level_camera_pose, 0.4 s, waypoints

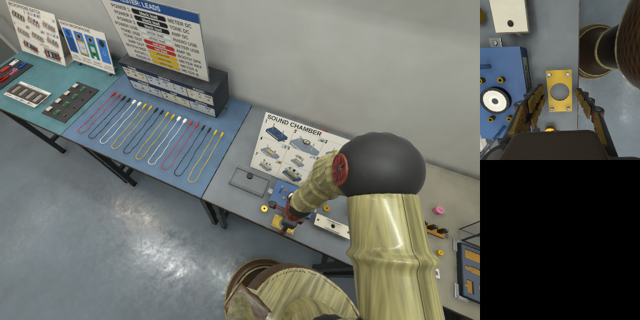R 197 963 201, 0 100 0, -40 0 -92, 70. Base. Camera 986, 0 88 47, 100 0 0
R549741300500600500460500408070 B500500500

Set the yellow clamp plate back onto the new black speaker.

hold
